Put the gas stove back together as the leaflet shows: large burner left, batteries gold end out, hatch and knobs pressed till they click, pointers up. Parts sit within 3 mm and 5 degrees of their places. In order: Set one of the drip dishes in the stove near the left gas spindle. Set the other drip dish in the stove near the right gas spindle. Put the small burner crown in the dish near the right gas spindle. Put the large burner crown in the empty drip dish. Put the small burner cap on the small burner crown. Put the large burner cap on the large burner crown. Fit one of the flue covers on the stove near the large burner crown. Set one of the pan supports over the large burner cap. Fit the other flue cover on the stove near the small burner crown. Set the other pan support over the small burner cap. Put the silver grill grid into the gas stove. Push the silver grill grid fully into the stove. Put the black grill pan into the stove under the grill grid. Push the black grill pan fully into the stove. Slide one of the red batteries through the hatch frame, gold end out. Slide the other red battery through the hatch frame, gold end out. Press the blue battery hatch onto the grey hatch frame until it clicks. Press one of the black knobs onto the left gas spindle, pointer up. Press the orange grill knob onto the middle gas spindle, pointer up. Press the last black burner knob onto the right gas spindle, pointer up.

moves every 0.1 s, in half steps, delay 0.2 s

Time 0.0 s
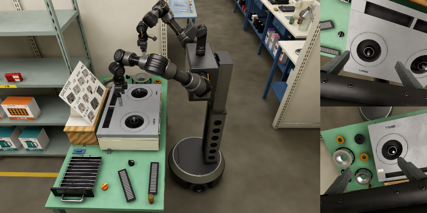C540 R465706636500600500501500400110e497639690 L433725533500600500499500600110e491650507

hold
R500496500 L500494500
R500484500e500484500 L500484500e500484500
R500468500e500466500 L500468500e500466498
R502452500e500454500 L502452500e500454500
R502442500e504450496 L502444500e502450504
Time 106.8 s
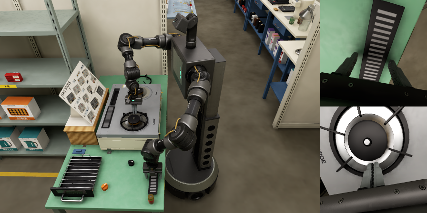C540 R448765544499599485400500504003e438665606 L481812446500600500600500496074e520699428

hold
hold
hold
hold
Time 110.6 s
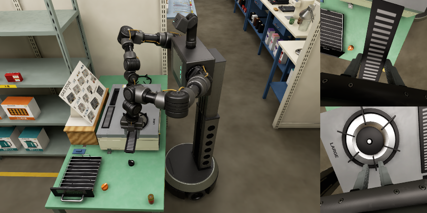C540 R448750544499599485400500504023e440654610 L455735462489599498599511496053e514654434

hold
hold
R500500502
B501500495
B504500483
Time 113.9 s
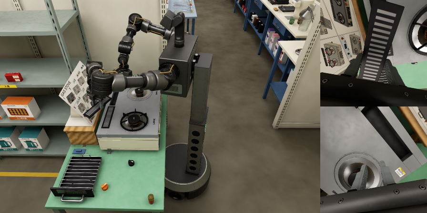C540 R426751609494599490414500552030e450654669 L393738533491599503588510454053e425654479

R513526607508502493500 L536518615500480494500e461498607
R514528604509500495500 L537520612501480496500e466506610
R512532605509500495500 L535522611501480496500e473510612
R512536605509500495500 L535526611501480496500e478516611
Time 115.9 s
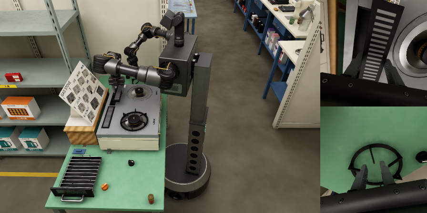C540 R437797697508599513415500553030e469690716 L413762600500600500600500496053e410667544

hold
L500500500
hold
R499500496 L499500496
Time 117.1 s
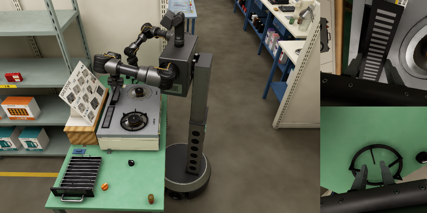C540 R437797696508599513415500553030e469691716 L408763599493600498600507496053e411667546

L492504500
hold
hold
hold
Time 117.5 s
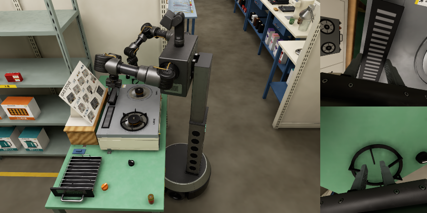C540 R437797696508599513415500553030e469691716 L403765598483598495598517496053e411669549

hold
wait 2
L502502499
L502506499
L502510501
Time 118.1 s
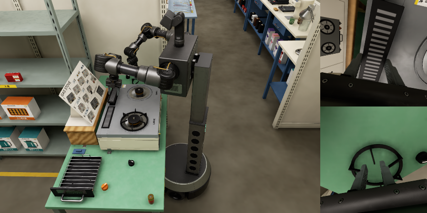C540 R437797696508599513415500553030e469691716 L403765599483598495598517496053e411669549

L501512502
L501510502
L502504506
L502500508
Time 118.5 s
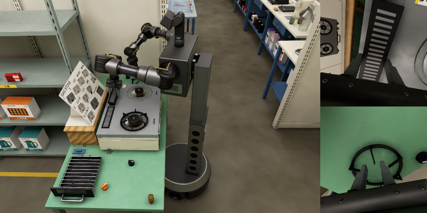C540 R437797696508599513415500553030e469691716 L403767599483598495598517496053e411670549

L503500510
L501502510504500501500
L502504506506500500500
L504504505508498500500
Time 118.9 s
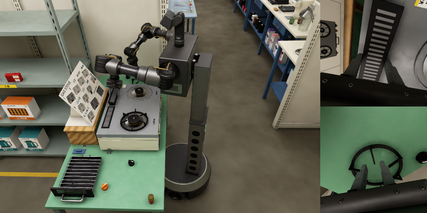C540 R437797696508599513415500553030e469691716 L403768600483598495598517496053e411671550

L507502504
L511500503504500499500
L511500503503502495500
L509502502501502489500
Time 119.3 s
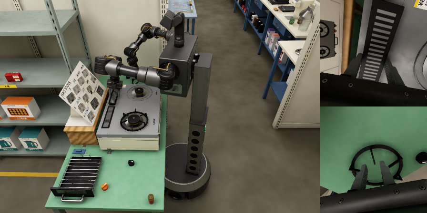C540 R437797696508599513415500553030e469691715 L404769600483598498598517497053e411672549

L506504500500498479500e498502492
L506506498501498477500
L504506499500498479500
L501506498500498485500
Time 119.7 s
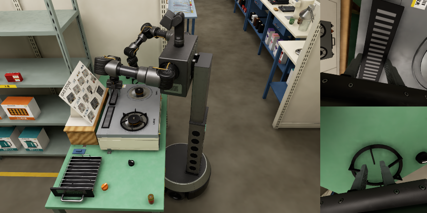C540 R437797696508599513415500553030e469691716 L404769600489599499599511496053e410672547

L499506498
L498506499
hold
hold
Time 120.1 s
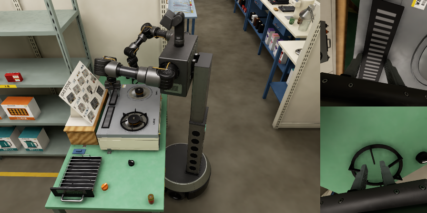C540 R437797696508599513415500553030e469691716 L404771600500600499600500497053e410674547

hold
L500500500500500500510
hold
hold
hold
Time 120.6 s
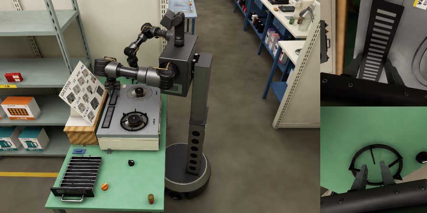C540 R437797696508599513415500553030e469691715 L404771600500600499600500497053e410674547

R501506502 L502494499
R501522504 L502480499
R504538505499500498500 L500466500
R504546507 L500460500
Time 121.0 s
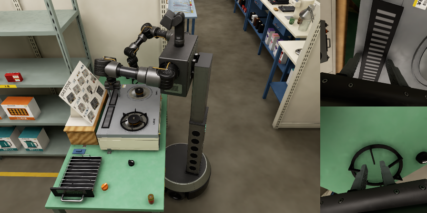C540 R437798696508599513415500553030e469691715 L404771600500600499600500497063e410674547

R504544507 L498452494500498500500
R504534505e509534502 L496430478501492502500
R502524501e509530503 L491408461501486502477e508428456
R502512499 L486402446501482502500e515410445
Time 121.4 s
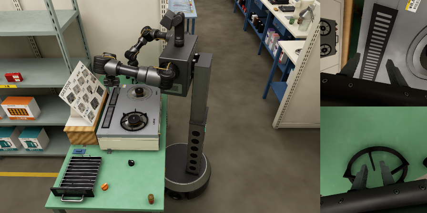C540 R438807698509599513415501553030e469697714 L403762599500600499600500498063e410669545

L483410436501482502500e517420437
L480418425499482502500e515438425
L477430415499480502500e518448420
R500500500 L473442408501480504500e526444417
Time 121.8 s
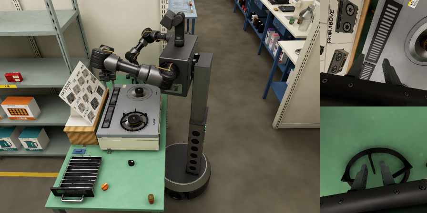C540 R438809698509599513415500553030e470701714 L401743588498600499599502510040e412653534

L471456402501478504500e525458414
L472468398501478502500e522478412
L471480394501478502500
L469492394501478502500
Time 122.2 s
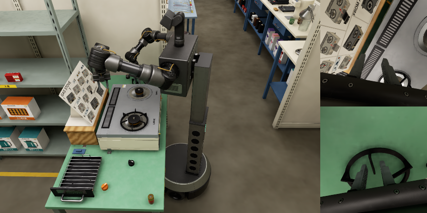C540 R438809698509599513415500553030e470701714 L395731569495600499597505525040e417643516

L466502393501476502500
L468514393501474502500
L469522394501474504500e520522425
L471532396501474504500e519526432
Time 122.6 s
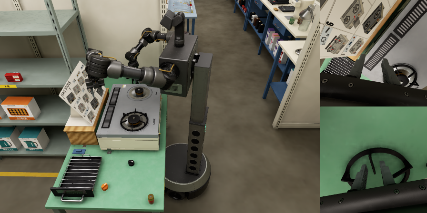C540 R438809698509599513415500553030e470701714 L389730547494600500591505541040e421644498

L470538398501472502500e517532439
L472548404502472501500e514544442
L470554407502470501500e511552447
L472560410502470501500
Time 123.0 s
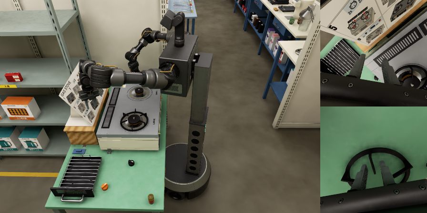C540 R438809698508599513415500553030e470701714 L382737526493600499582506558040e425649483

L474566412502468499500
L476568418502468499500
L477572421502468499500
L478578425502466499500
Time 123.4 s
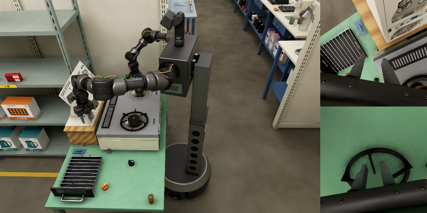C540 R438809698509599513415500553030e470701714 L377750508493600500567505574040e427660473

L479584429501464498500
L480586433501464498500e493568496
L481590437501462498500e490568503
L482594441501462498500
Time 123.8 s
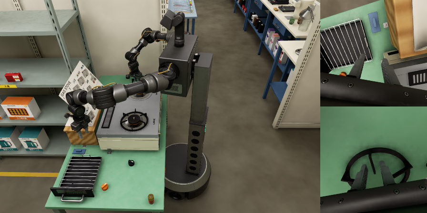C540 R438809698508599513415500553030e470701714 L372766492495600500547502588040e427671470

L483592449501462498500
L487584456501464498500
L489578464501468498500
L489568470499472498500
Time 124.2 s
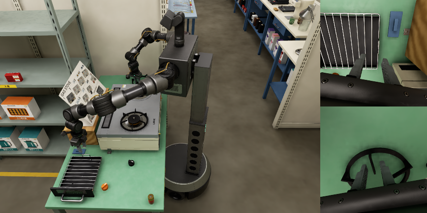C540 R438809698508599513415500553030e470701714 L369785481498600500522500598040e424684472

L491556478499478498500
L497530488499488498500
L499510496500496500500
hold
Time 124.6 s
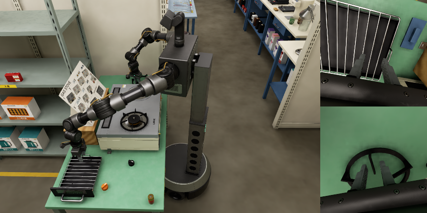C540 R438809698509599513415500553030e470701714 L367798475500600500504500600040e421696478

hold
R500500500500500500470
hold
R500500500
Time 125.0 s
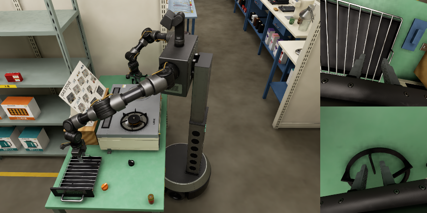C540 R438809698508599513415500553030e470701714 L367799475500600500503500600040e421697479

hold
hold
R501476498500502500500
R505444494499504502500
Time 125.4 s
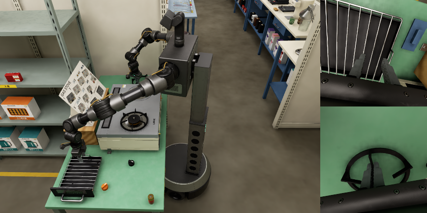C540 R438809698509599513415500553003e470701714 L367799475500600500503500600040e421697479

R509414481499514502500
R516400462499526502500
R515396445499536502500
R514400440499538502500e493432498 L502500499
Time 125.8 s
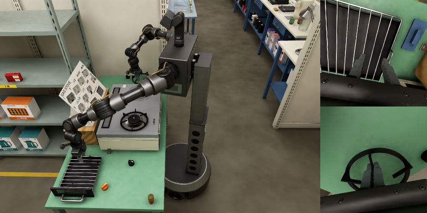C540 R439798695508599511419500559003e472695718 L367799475500600500503500600040e421697479

R507404433497540503500e485420486
R506406429496540501500e480414475
R503408424498540501500e475420464
R504412422498542499500e474420455
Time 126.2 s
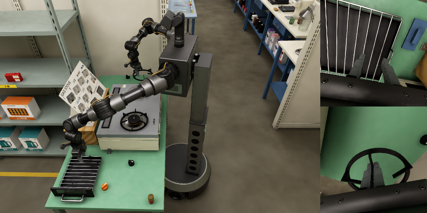C540 R441780684507599508436499577003e471681718 L367799475500600500503500600040e421697479

R500418416498544499500e476430453
R497422413498546499500e475446451
R496430407499548498500e472454448
R496436407499548498500e473444437
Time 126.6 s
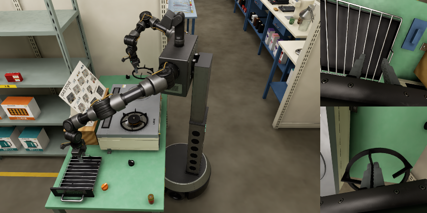C540 R441761667509600503465501594003e467666711 L367799475500600500503500600040e421697479

R495448406499546496500e473452435 L500500500
R493458404499546496500e473468437
R494472402499546496500
R495488404499546496500
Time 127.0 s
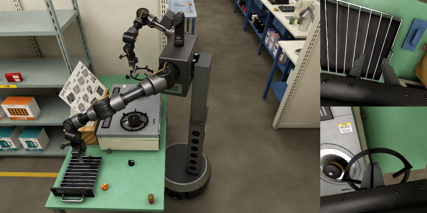C540 R440749648510599499499502600003e462656699 L367799475500600500503500600040e421697479

R493506406499546496500
R495522412500548494500
R496534424500544494500
R499542440499538496500
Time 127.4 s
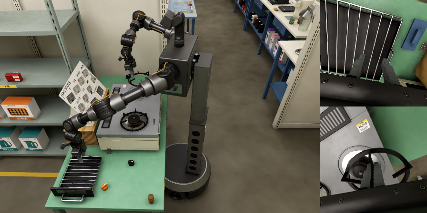C540 R439747628511599495532501595003e455656686 L367799475500600500503500600040e421697479

R501532462499526498500
R502514485
hold
hold
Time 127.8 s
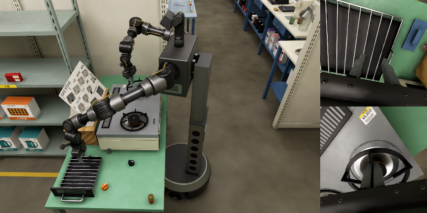C540 R438755617512599493553500585003e450664677 L367799475500600500503500600040e421697479

hold
R502498499499500498500
hold
R502510499497500497500
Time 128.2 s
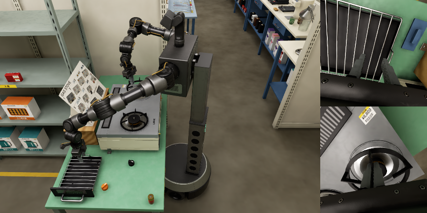C540 R439755617512599492553500585003e449665677 L367799475500600500503500600040e421697479

R502528499
R502542499
R500546500499500498500
R500534500
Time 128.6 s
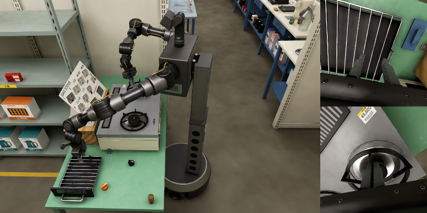C540 R439758617513599491553500585003e449667677 L367799475500600500503500600040e421697479

R500514500
hold
R502498501
hold
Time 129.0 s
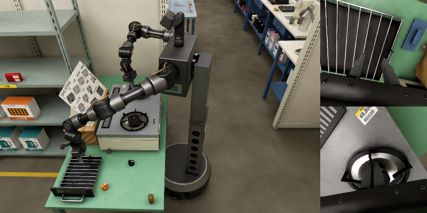C540 R438764617514599491553500585003e448672676 L367799475500600500503500600040e421697479

hold
hold
R502500499
R502504499
R502506499
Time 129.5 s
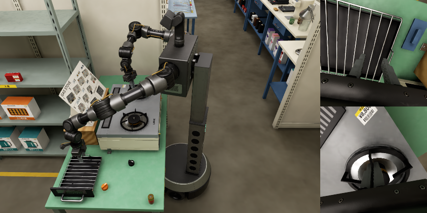C540 R439764617514599491553500585003e448672677 L367799475500600500503500600040e421697479

R500506500
R500506500
R502508499
R502506499e499498498
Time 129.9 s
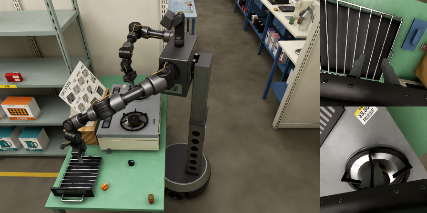C540 R439766617514599491553500585003e448673676 L367799475500600500503500600040e421697479

R500498500
hold
hold
hold
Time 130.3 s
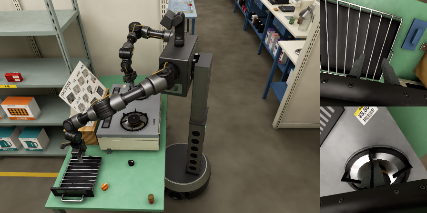C540 R439766617513599492553500585003e448673676 L367799475500600500503500600040e421697479

R502498501
hold
R502500499500500500520
hold
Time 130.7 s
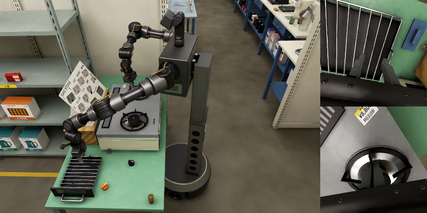C540 R439766617514599491553500585003e448673676 L367799475500600500503500600040e421697479

hold
hold
hold
hold
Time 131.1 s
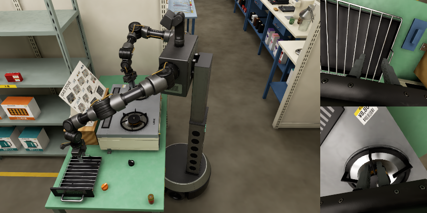C540 R439766617514599492553500585016e448673676 L367799475500600500503500600040e421697479

R501496502 L501504502
R501482502 L505518509
R499468502 L508534514500502500500
R498460501 L507544510
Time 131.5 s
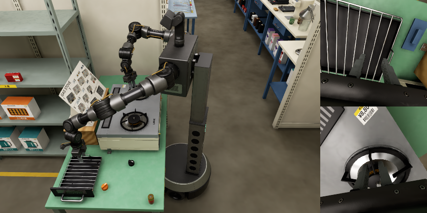C540 R439766617514599491553500585023e448673676 L367799475500600500503500600040e421697479

R498456501 L501544504
R498444501 L499536502
R501440502 L501526502
R502460501 L500512500
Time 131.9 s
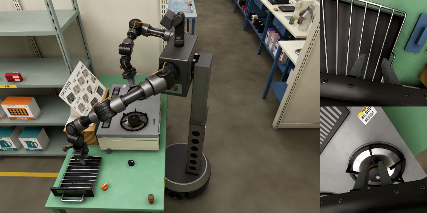C540 R438757617514599491553500585023e449668677 L368808477500600500504500600040e420703482

hold
hold
L500500500
hold
